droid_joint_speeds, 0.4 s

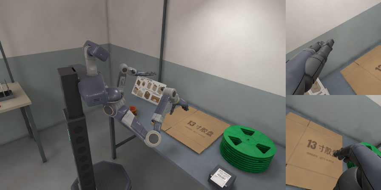R joints 54 64 -51 100 52 -88 26, 549 -263 305, 8 13 -99, 100 0 9, 96, tips 15 -12 123, 21 106 124, 4 106 125, -13 107 122, -28 104 102. L joints -5 47 -4 120 6 -104 17, 516 108 392, 41 -26 -87, -91 0 -42, 30, tips 56 -104 74, 27 -144 97, 4 -153 102, -18 -145 97, -40 -123 85. Torso joints 524. Base. Camera -230 -1068 996, 45 76 -46, 86 -50 2

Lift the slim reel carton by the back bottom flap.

[-0.01, 0.01, 0.00, 0.00, -0.01, 0.00, 0.01, 0.00, 0.000, 0.000, 0.000, 0.000, 0.000, 0.000, 0.000, 0.000, 0.000, 0.000, 0.000, 0.000, 0.000, 0.000, 0.000, 0.01, 0.00, 0.01, 0.00, 0.01, 0.00, -0.01, 0.69, 0.000, 0.000, 0.000, 0.000, 0.000, 0.000, 0.000, 0.000, 0.000, 0.000, 0.000, 0.000, 0.000, 0.000, 0.000, 0.000, 0.018, -0.146, 0.071]
